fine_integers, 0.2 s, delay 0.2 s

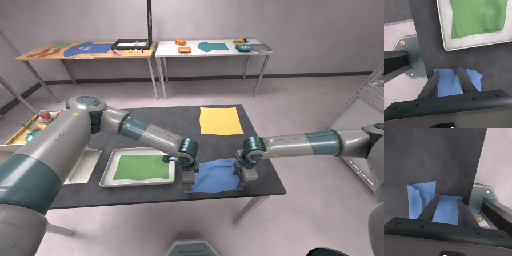R 428 -242 14, 0 0 -100, -100 -1 0, 58. L 427 -3 14, 0 0 -100, 100 1 0, 55. Base. Camera 137 -6 684, 70 -3 -71, -5 -100 0
42764,-24245,1357,-22272,22079,-14,5798,42733,-345,1438,-22114,-22310,36,5506,0,0,0

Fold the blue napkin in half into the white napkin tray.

42760,-24236,1182,-22267,22075,-1,5805,42726,-364,1166,-22109,-22313,0,5506,-17,3,1
